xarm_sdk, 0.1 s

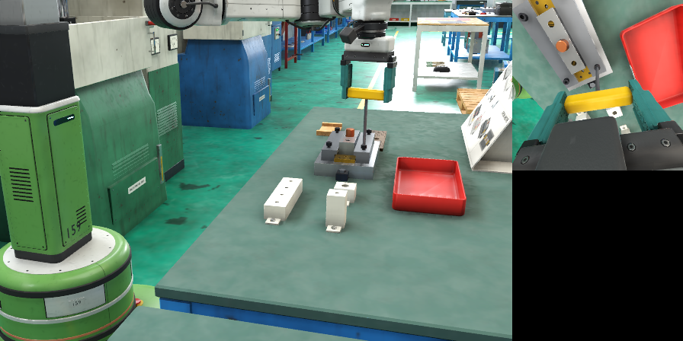R 792 -32 181, 0 0 -100, 97 -23 0, 83. Base. Camera 911 -1238 398, -28 91 -31, 96 29 -1
arm.set_servo_cartesian([791.9, -31.5, 180.6, 179.9, -0.2, 77.0])
arm.set_gripper_position(750)
base.move(0.0, 0.0, 0.0)

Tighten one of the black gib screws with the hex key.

arm.set_servo_cartesian([791.2, -31.7, 178.2, 179.9, -0.2, 50.5])
arm.set_gripper_position(660)
